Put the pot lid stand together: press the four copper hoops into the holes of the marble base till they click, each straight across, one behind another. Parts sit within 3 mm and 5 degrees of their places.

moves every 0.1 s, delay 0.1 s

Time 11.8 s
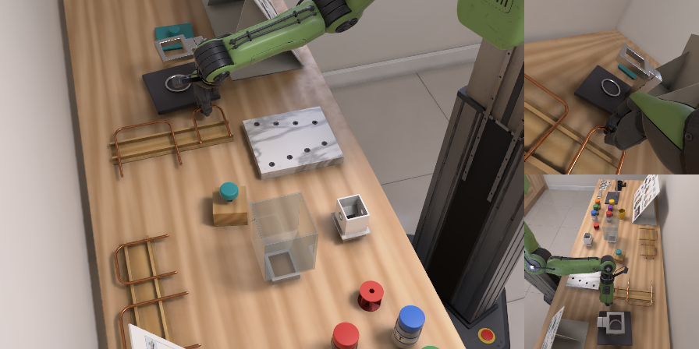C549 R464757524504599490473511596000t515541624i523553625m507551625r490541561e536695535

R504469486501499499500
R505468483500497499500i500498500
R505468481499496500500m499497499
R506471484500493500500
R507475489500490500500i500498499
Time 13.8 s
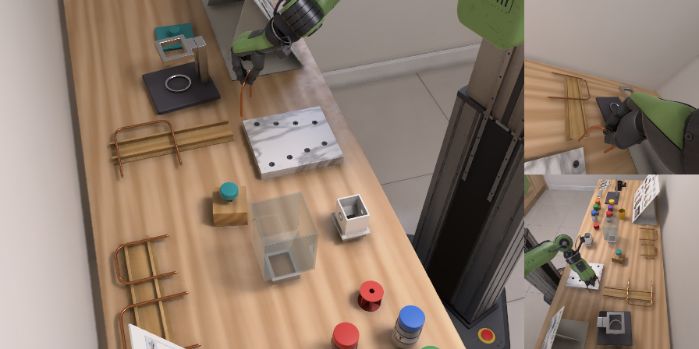C549 R489731520495600501409495540000t515542625i524552625m506550626r490541561e556681571

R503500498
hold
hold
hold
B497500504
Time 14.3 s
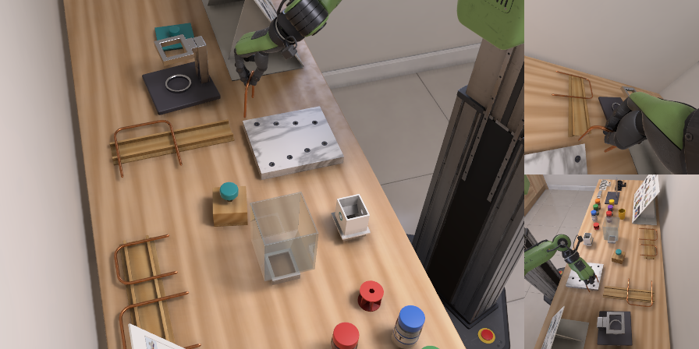C549 R490731519495600501408495538000t515542625i524552625m506550626r490541561e557680572

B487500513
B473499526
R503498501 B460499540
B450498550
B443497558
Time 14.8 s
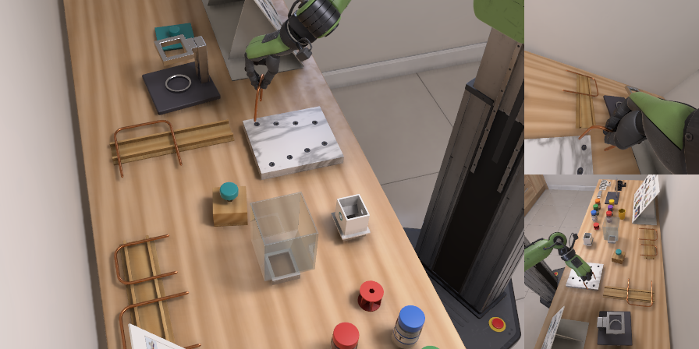C549 R498731516495600501405495530000t515542625i524552625m506550626r490541561e560680574

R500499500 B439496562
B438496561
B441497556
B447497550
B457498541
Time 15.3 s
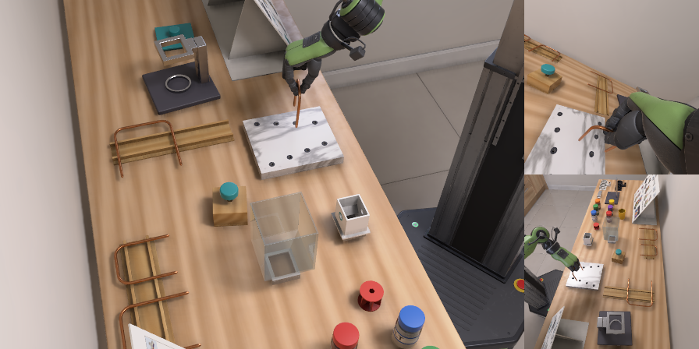C549 R519731512495600500401495509000t515542625i524552625m506550626r490541561e566680581

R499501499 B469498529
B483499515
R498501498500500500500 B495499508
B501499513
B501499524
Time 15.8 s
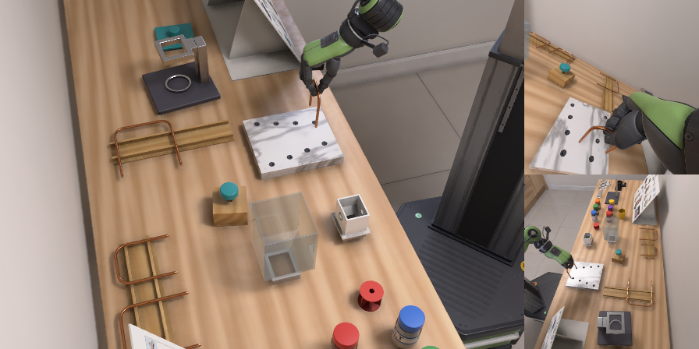C549 R526731511495600499400495500000t515542625i524552625m506550626r490541561e568680585

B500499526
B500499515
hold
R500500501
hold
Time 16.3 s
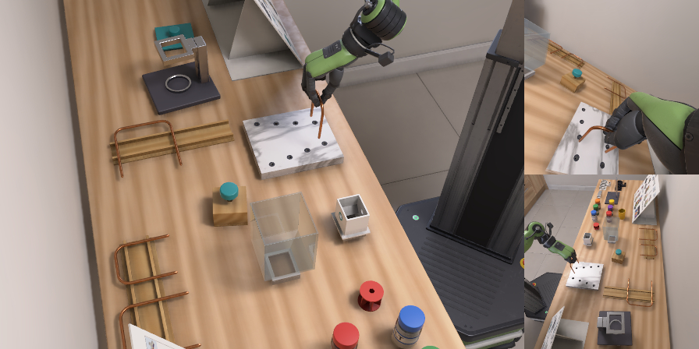C549 R527731503495600499400495495000t515542625i524552625m506550626r490541561e565680579

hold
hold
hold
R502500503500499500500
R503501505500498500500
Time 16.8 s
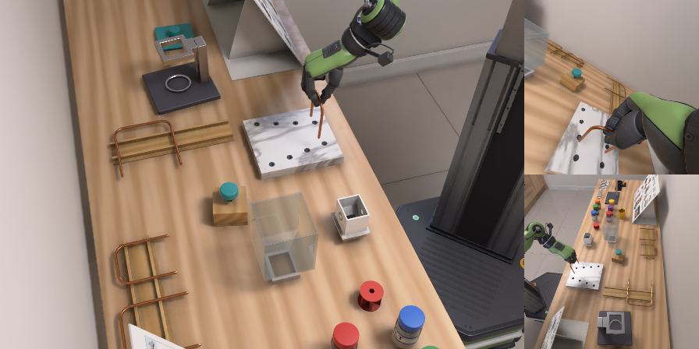C549 R527731503495600499400495495000t515542625i524552625m506550626r490541561e565680579

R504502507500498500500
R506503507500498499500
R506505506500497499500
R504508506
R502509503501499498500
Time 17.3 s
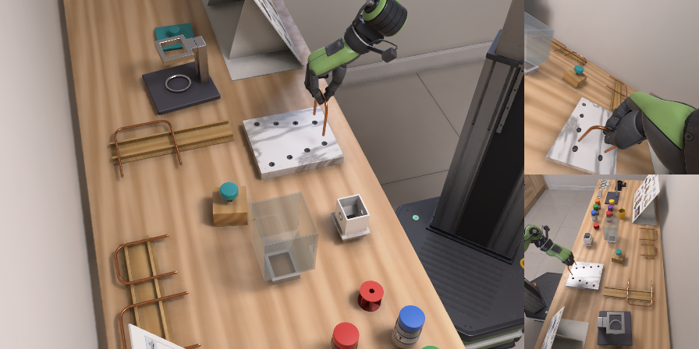C549 R529733507496600499401496490000t515542625i524552625m506550626r490541561e564675584

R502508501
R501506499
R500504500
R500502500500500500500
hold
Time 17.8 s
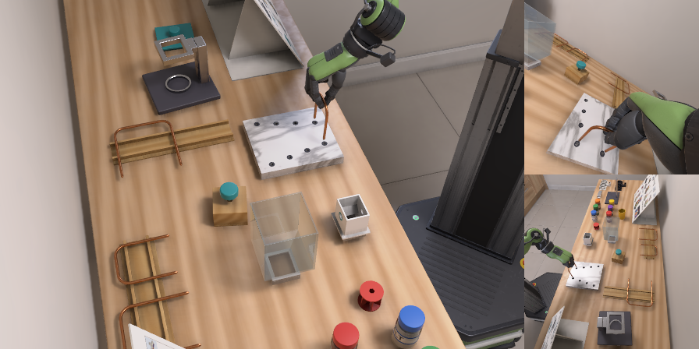C549 R530736507498600500401498490000t515542625i524552625m506550626r490541561e566677584

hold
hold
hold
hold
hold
